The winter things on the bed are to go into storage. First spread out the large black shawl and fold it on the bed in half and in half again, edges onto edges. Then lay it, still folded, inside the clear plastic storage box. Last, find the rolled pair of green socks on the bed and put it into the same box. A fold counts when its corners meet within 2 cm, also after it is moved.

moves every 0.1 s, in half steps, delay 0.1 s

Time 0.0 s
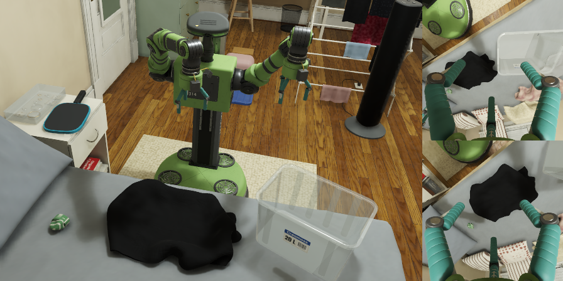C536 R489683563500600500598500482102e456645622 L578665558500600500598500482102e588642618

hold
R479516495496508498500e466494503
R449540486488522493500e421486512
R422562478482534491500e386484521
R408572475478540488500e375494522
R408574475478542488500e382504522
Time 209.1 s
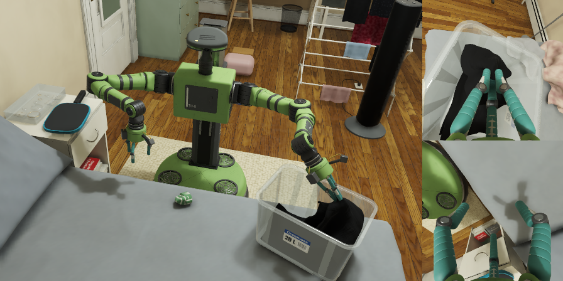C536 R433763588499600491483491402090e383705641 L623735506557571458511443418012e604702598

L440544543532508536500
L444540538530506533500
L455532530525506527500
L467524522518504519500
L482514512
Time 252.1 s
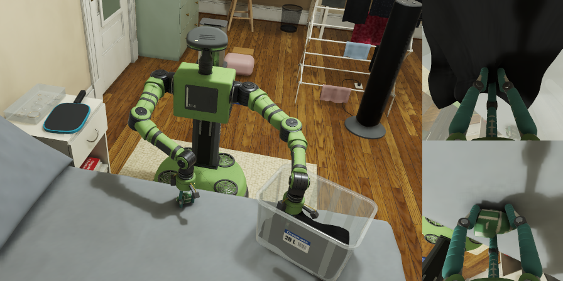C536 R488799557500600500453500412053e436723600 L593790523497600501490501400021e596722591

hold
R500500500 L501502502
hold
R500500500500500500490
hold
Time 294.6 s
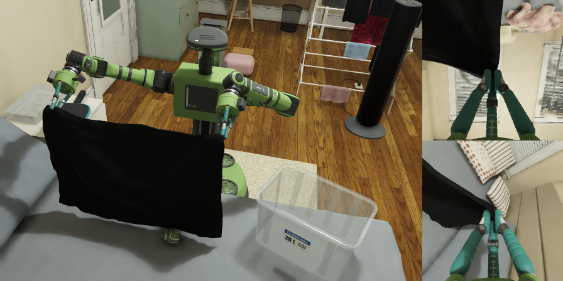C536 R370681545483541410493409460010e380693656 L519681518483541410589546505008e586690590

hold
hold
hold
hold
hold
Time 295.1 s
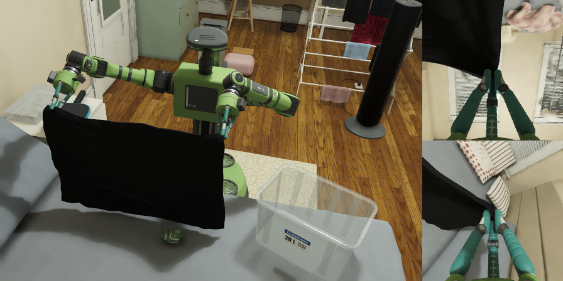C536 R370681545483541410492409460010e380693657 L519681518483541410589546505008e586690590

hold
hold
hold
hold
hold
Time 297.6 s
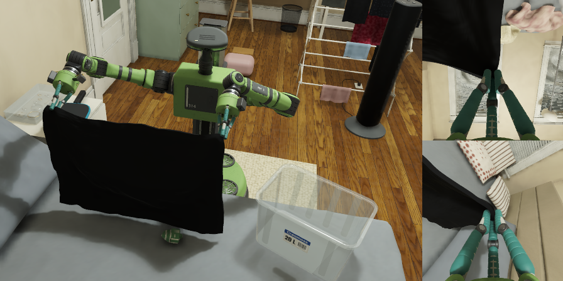C536 R370681545483541410492409460010e380693657 L519681518483541410589546505008e586690590

hold
hold
hold
hold
hold
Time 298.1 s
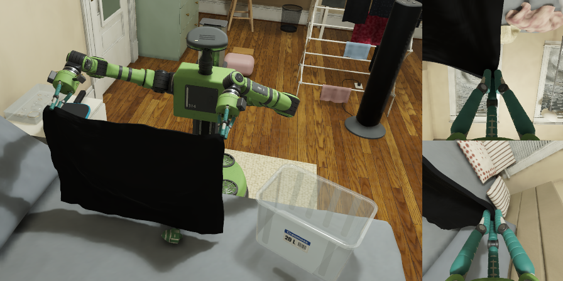C536 R370681545483541410492409460010e380693657 L519681518483541410589546505008e586690590

hold
hold
hold
hold
hold
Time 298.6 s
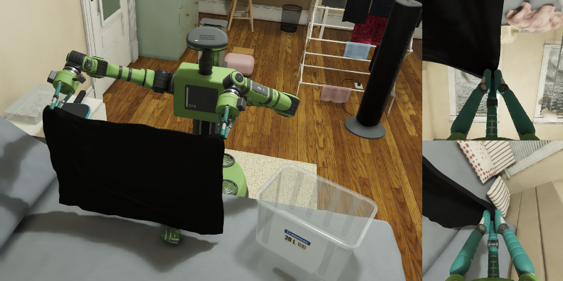C536 R370681545483541410492409460010e380693657 L519681518483541410589546505008e586690590

hold
hold
hold
hold
hold
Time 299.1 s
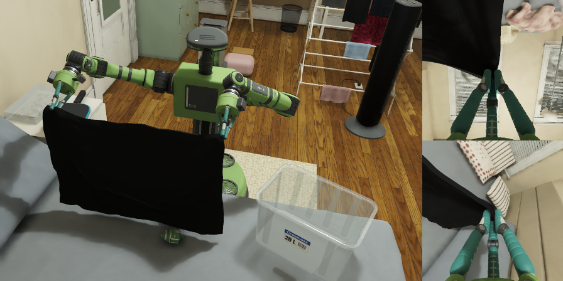C536 R370681545483541410492409460010e380693657 L519681518483541410589546505008e586690590

hold
hold
hold
hold
hold
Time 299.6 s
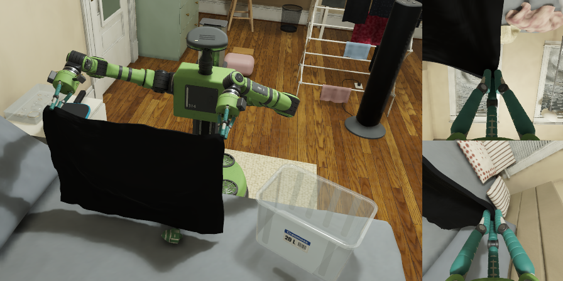C536 R370681545483541410492409460010e380693657 L519681518483541410589546505008e586690590

R498520508504500499500 L516522506504500499500
R499542520511500498500 L529544514511500498500
R502564532518500498500 L537564526517500496500
R505568540521500495500 L529566536521500495500
R507570550525500495500 L521568549525500495500
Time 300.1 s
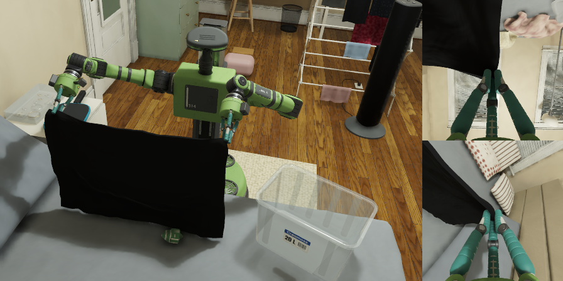C536 R371690549484548414491412453010e378696660 L524690521484548414589544508009e591694592

R509568559527500494500 L513566559528500495500e522506512
R511564570528500495500 L513564569528500495500e522500514
R514558578528500495500 L514560578528500495500
R514556585530500494500 L515558584530500494500
R516554588530500494500 L516556588530500494500
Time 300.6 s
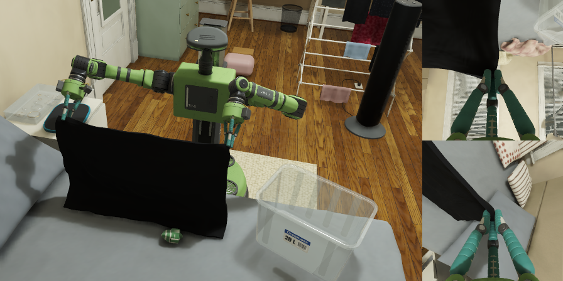C536 R373703564486565425488424436010e376701667 L527703536486565425591539516008e597695594

R515554591530500494500 L517556590530500494500
R515556591533500495500 L515556591530500494500
R515558591534500494500 L516556588530500494500
R516558588534500494500 L515558586528500495500
R516558588534500494500 L515560586528500495500
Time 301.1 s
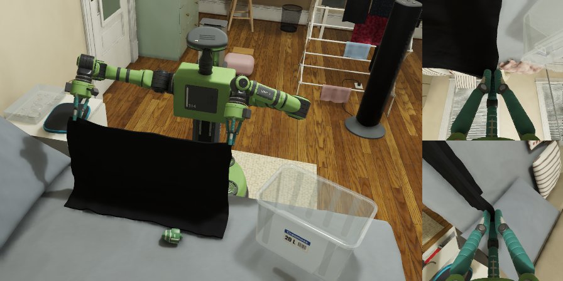C536 R377715583489580442485441421010e375706675 L530715555489579440592531523008e601697597

R516558588534500494500 L515558586527500497500e520506515
R515556586534500494500 L514556585525500495500
R512554579532500493500 L514552578524500496500
R511544563525500495500 L511542563521500495500
R509532545519500497500 L509532545515500497500
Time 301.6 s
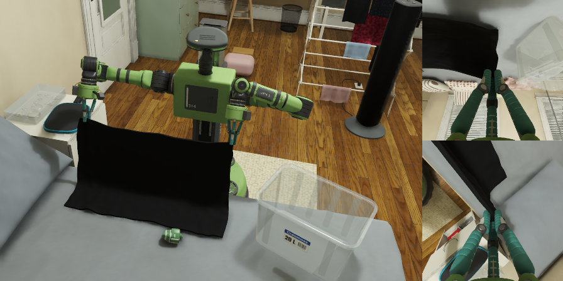C536 R380727600493592461483461410010e375711681 L533727572492589455593523528008e604699600

R506516527 L505518525
R502506513506500498500 L502508513504500499500
hold
hold
hold
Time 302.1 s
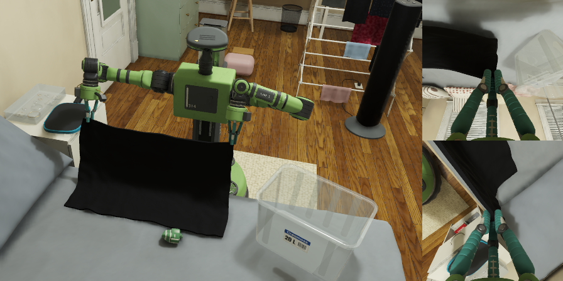C536 R380729604494594466482466408010e375712682 L534729575492591459593521529008e605699600

hold
hold
hold
hold
R500500500
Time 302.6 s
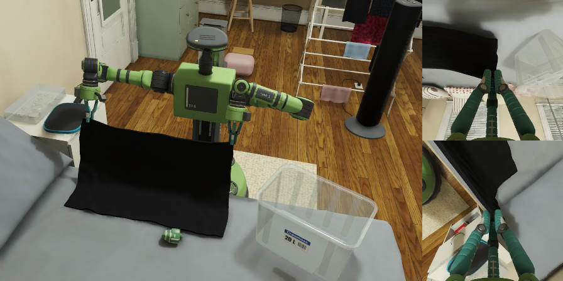C536 R380729604494594466482466408010e375712682 L534729575492591459593521529008e605699600

hold
hold
hold
hold
hold
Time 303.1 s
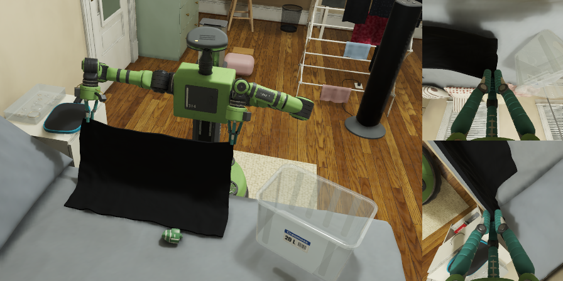C536 R380729604494594466482466408010e375712682 L534729575492591459593521529008e605699600

hold
R500490500 L500486500
R500480500 L500472500
R500472500 L500462500
R500472500 L500462500
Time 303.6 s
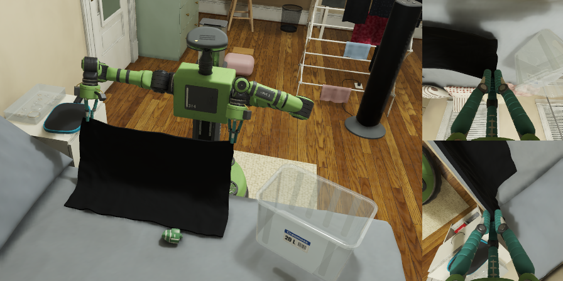C536 R380727604494594466482466408010e375711681 L534725575492591459593521529008e604698600

R500480500 L500474500
hold
L500496500
hold
hold
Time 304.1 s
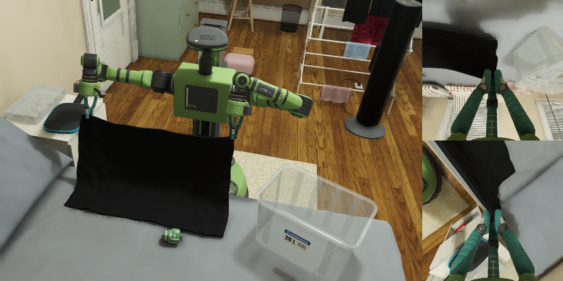C536 R380724604494594466482466408010e375710680 L534722575492591459593521529008e603696599

hold
hold
hold
hold
hold
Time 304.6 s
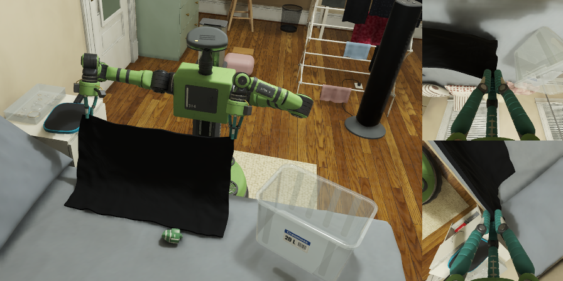C536 R380724604494594466482466408010e375710680 L534722575492591459593521529008e603696599

R501494509496500501500 L503492508496500501500
R504488517491500501500 L504484517491500501500
R504482524487500502500 L504476524487500502500
R504482524487500502500 L505474525487500502500e510480518
R501488516 L504482517491500501500e510484515
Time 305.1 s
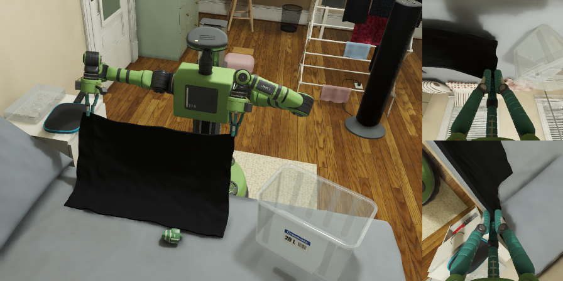C536 R381722607493592460483460410010e375713684 L534719579491588453593524528008e604694601

R501494509496500501500
hold
R500500500 L500502500500500500500
hold
L500500500
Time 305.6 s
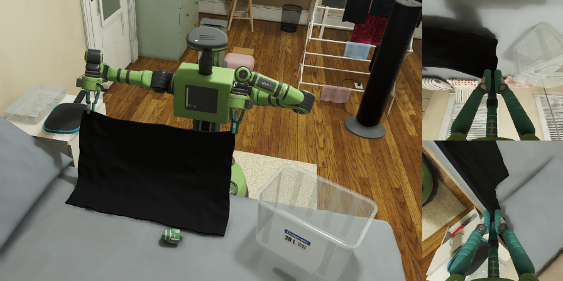C536 R381721608492591459483458411010e375713685 L535718580491587451593525527008e605693602

hold
hold
hold
hold
hold
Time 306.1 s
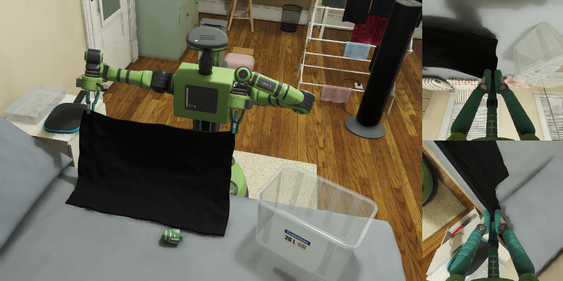C536 R381721608492591459483458411010e375713685 L535718579491587451593525527008e605693602

hold
hold
L500484500
L500472500e497480507
L500470500
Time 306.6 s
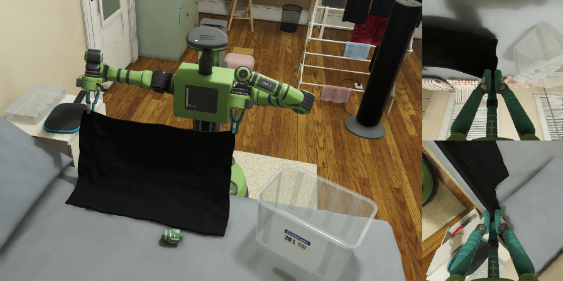C536 R381721608492591459483458411010e375713685 L535716579491587451593525527008e605692602

hold
hold
hold
hold
hold
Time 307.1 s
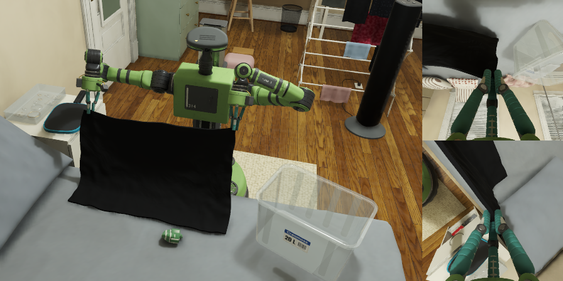C536 R381721608492591459483458411010e375713685 L535714579491587451593525527008e605690603

hold
hold
hold
hold
R502506499 L502506499
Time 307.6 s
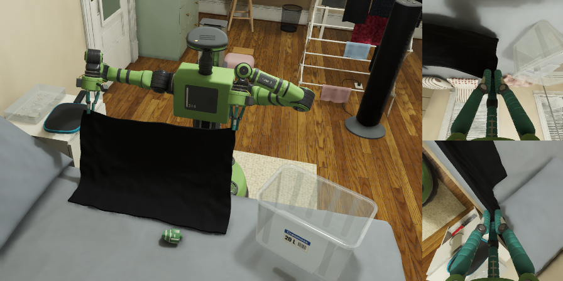C536 R381721608492591459483458411010e375713685 L535714579491587451593525527008e605690603

R506532491504500499500 L505542487504500499500
R509564482512500499500 L508584473511500498500
R514588474518498498500 L511616459515500497500
R515598468519498497500 L512628453515500497500
R514602467517500496500 L511626452513500498500
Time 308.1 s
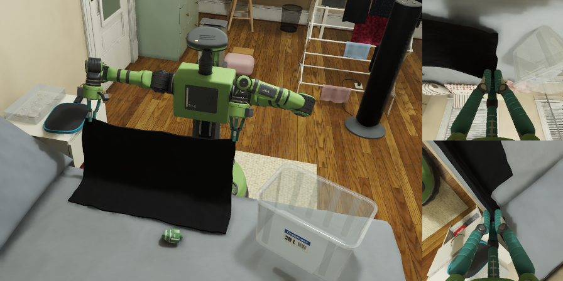C536 R383734604493594466483466408010e375714684 L536730574492590457593521529008e607699602

R510604462515500497500 L509624448513500498500
R506606455512500497500 L506620441513500498500e502550492
R503608450512500497500 L502620436513500498500e494544487
R500610442511500498500 L499618431513500498500
R496612437511500498500 L494616430513500498500
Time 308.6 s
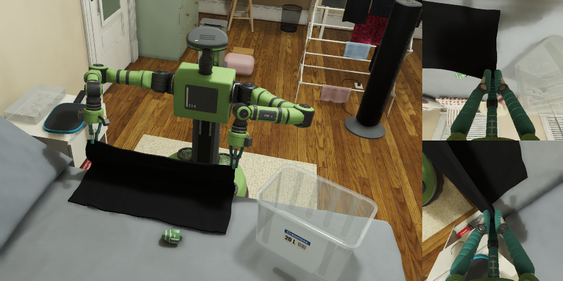C536 R384757595496597477482476405010e375712676 L537756561494594467594517531008e607711600

R492610431509500499500 L491612426511500498500
R488608428509500499500e509490417 L489608426511500498500
R488600428506500498500 L487600427511500498500
R486590430506500498500 L488592428509500499500
R487578431504500499500 L487580431509500499500
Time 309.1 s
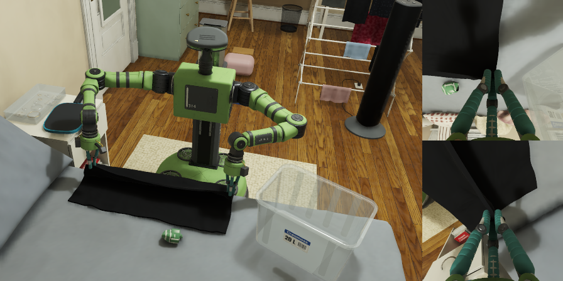C536 R382779580497599484482483403010e376711658 L535779546496597476594512532008e599720593

R488568436504500499500 L489570437
R491552448 L490554449504500499500
R494538463502500499500 L494538463
R495520479 L495520479502500499500
R499508491 L498508489
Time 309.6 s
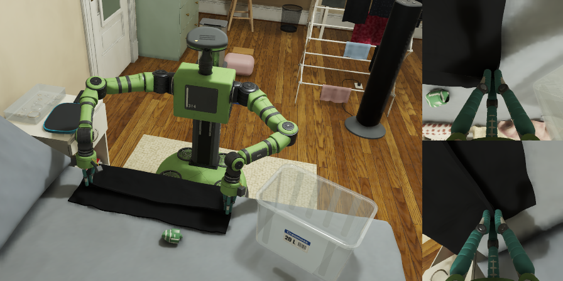C536 R380791570498599486482486403010e380714645 L533790536496598479594510533008e591725589

hold
hold
hold
hold
R497502485 L497500485e492496496
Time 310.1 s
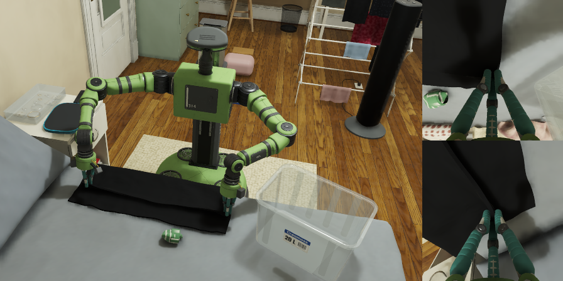C536 R380791569498599486482486403010e380714644 L533791536497598480594510533008e591725588

R493504468 L496502469e481494489
R493506454 L495504457
R492506452 L495508453
R492504452 L496506452
R492504452 L495504453
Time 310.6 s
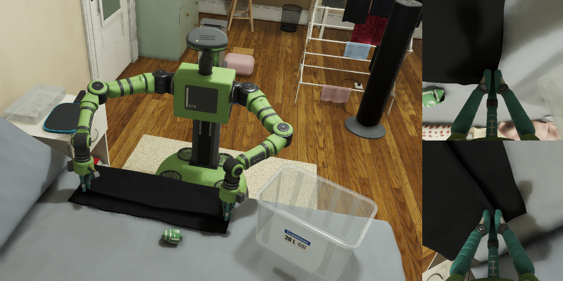C536 R379791561498599486482486403010e384716636 L532792528497598480594510533008e585725585

R492506452 L495506453
R493506454 L495506457
R495504467 L499504469
L499502484
hold
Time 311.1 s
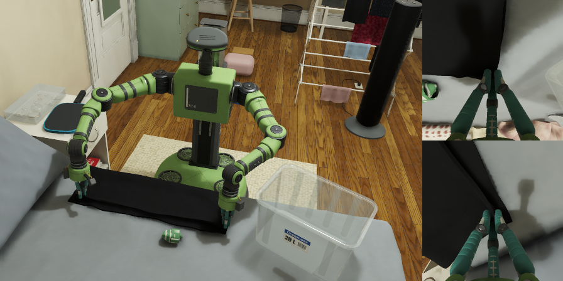C536 R377793553498599486482486403010e390718628 L531792520497598480594510533008e579726583

hold
hold
R498504494 L498504494
R497506488 L499506488
R496510483 L498508482
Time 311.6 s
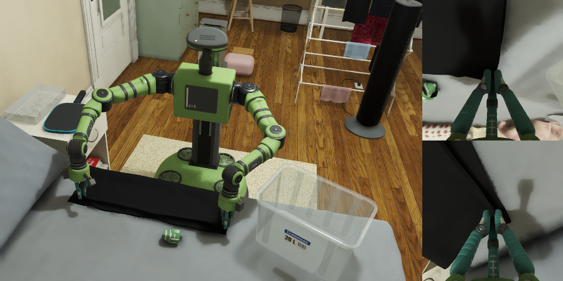C536 R377793552498599486482486403010e391719627 L531793519497598480594510533008e578726583

R498510482500500500515 L499508481500500500517
L498506487
hold
hold
R500500500500500500525 L499500498498500501525
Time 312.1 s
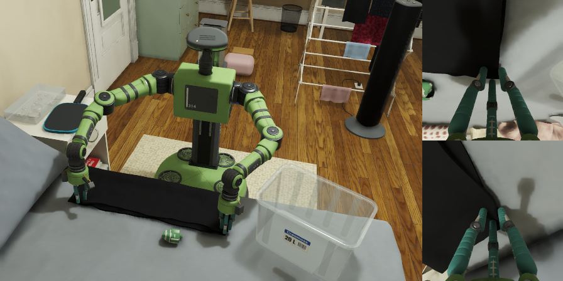C536 R377794550498599486482486403025e393720624 L530794517497598480594510533025e575727582

hold
hold
hold
R500494500 L499494503
R499460498 L503460512502502499500
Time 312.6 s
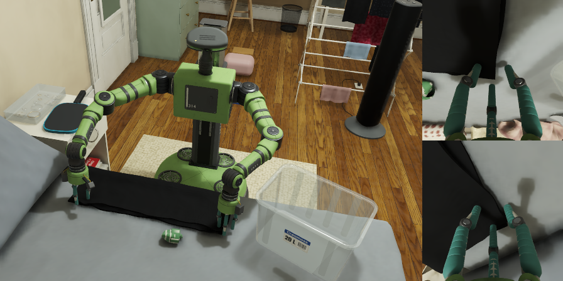C536 R377794550498599486482486403050e393720624 L530794517496598479594511533050e576727582

R497424499500504500509 L510424525503506498500
R497408499500510500500 L521404546504512499500e555448514
R497418502503520501521e500456500 L531410568508518497500
R498446501504530499500 L542426587511524495500
R497464499504538499515 L548436600513530494500
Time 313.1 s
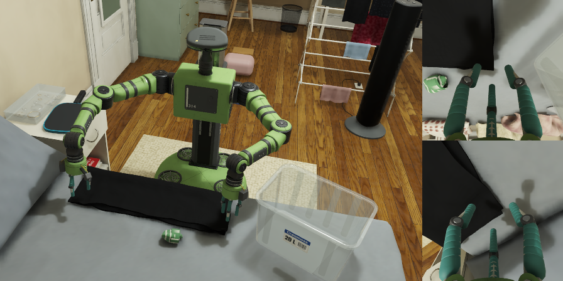C536 R376779550496599488472487405071e392712625 L535777527496598483597508524050e587718586

R496478501504542499500 L553440607513534494500
R496480501504544499516 L555442610516536494500
R496482501504544499500 L554440608516534494500
R497484499504540499507 L554442608516534494500
R496488501504532499500 L553444604513532494500
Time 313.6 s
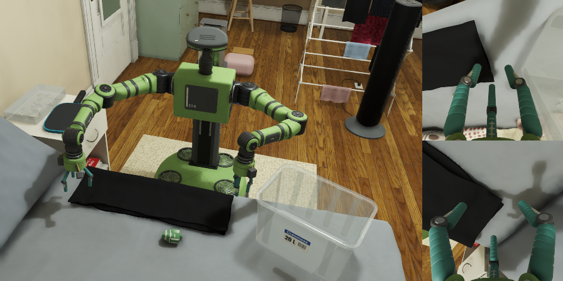C536 R375774550494600492444490418100e395710622 L546764549497600493600503500050e603713596

R498490501502524499500 L549448597513532494500
L541458579511526495500
R500498500500506500500 L529470558509520496500
L516484535
hold
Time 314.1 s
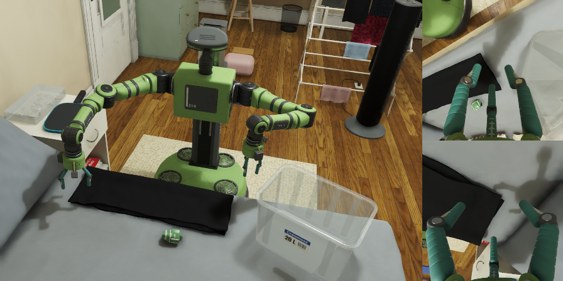C536 R375773550493600494435491424100e396710621 L555756565500600499598500483050e612711604

hold
hold
hold
R490532514502500492500 L496500501
R482564527503500483500 L491500501
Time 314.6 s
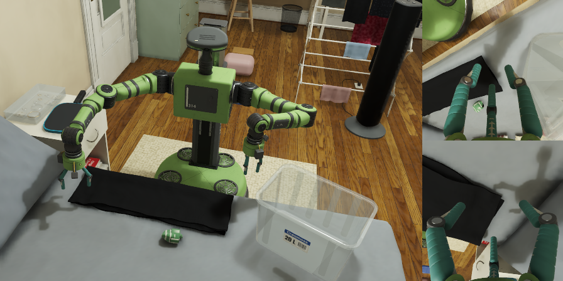C536 R375774550494600494436492424100e396710621 L555756566500600500598500482050e612711604

R472592538505500475500
R473596535503500476500
R478578529504500481500
R486560519503500486500 L500500500
R489544512501500490500
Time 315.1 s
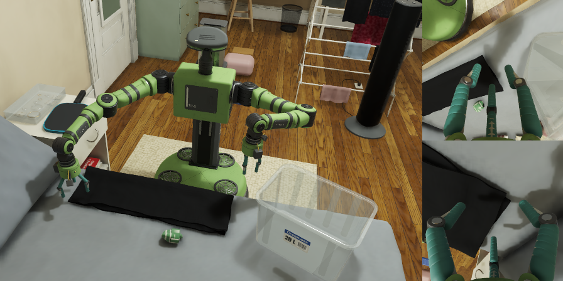C536 R370791557510599497435504424100e398723619 L554756566500600500598500482050e611711604

R493536512500500493500e553544464
R497524509e539532472
hold
hold
hold
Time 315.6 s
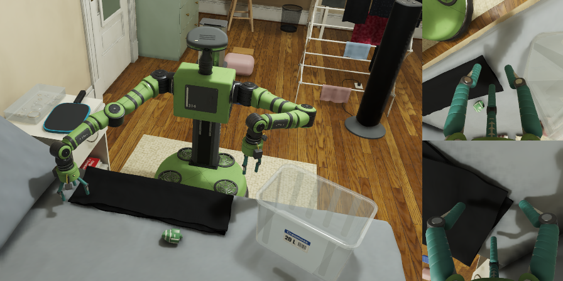C536 R369796559513599497435507424100e405729614 L554756566500600500598500482050e611711604

hold
hold
R501512502e490504507
R502514503e487504509
Re492504506
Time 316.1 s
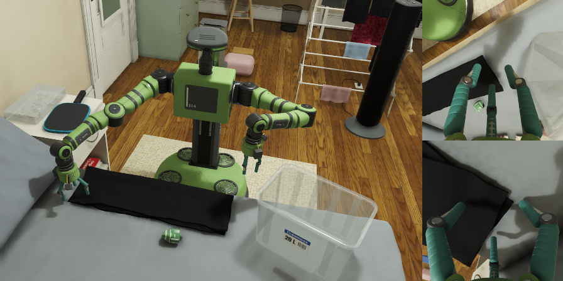C536 R370798559513599497435507424100e404729615 L554756566500600500598500482050e611711604

hold
R500500500500500500500
hold
hold
R497508507e461488531
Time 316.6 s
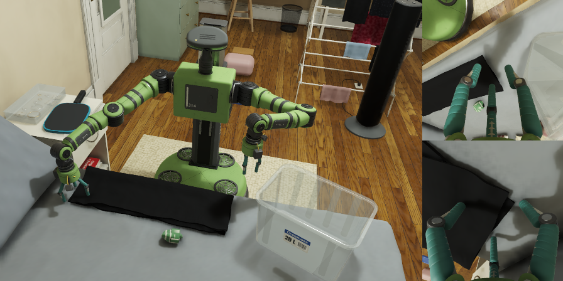C536 R370798559513599497435507424100e404729615 L554756566500600500598500482050e611711604

R498516516497498499500e431482556 Le501496497
R500522524497500499486
R506512520495500496500
R513500508495500496474
R522502500497500492500
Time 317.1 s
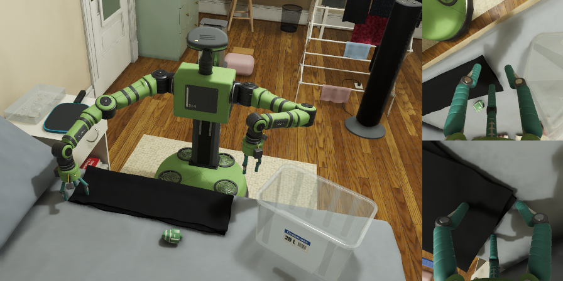C536 R369799563513599496436505424079e393725625 L554755566500600500598500482050e611710604

R526506492498500489490
R526504492498500489490
R529504493496500486490
R529504493496500483490
R529506493496500483490
